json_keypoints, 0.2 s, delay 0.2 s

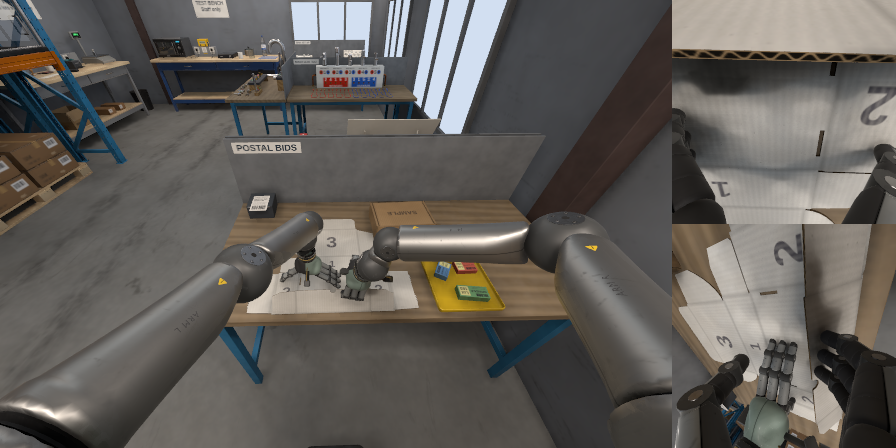R 602 -65 87, 45 16 -88, -89 11 -44, 79, tips 0 -50 145, 23 49 146, 0 47 147, -23 44 147. L 656 77 -2, 1 -1 -100, 5 100 -1, 126, tips 0 103 124, 23 -102 129, 0 -102 129, -23 -102 128. Base. Camera 137 -4 745, 75 -2 -66, -3 -100 0
{"right": {"points": [547.7, -83.4, 192.3, 646.2, -70.0, 108.8, 558.1, -59.5, 65.1], "thumb": [0.0, -50.2, 145.0], "index": [23.0, 49.0, 146.2], "middle": [0.0, 46.5, 146.7], "ring": [-23.0, 43.5, 146.6]}, "left": {"points": [654.9, 78.3, 118.1, 659.2, 149.9, -2.7, 652.2, 4.0, -1.1], "thumb": [0.0, 102.8, 124.5], "index": [23.0, -102.2, 128.6], "middle": [0.0, -102.3, 128.5], "ring": [-23.0, -102.4, 128.4]}, "base": [0.0, 0.0, 0.000]}

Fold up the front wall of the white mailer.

{"right": {"points": [555.4, -82.6, 184.3, 653.9, -69.1, 100.5, 564.5, -58.2, 56.9], "thumb": [0.0, -49.3, 145.0], "index": [23.0, 47.4, 146.4], "middle": [0.0, 47.7, 146.7], "ring": [-23.0, 47.4, 146.6]}, "left": {"points": [648.5, 76.1, 108.0, 653.6, 152.0, -10.1, 643.7, 6.3, -13.9], "thumb": [0.0, 100.2, 127.0], "index": [23.0, -100.4, 130.1], "middle": [0.0, -102.8, 128.3], "ring": [-23.0, -102.3, 127.5]}}
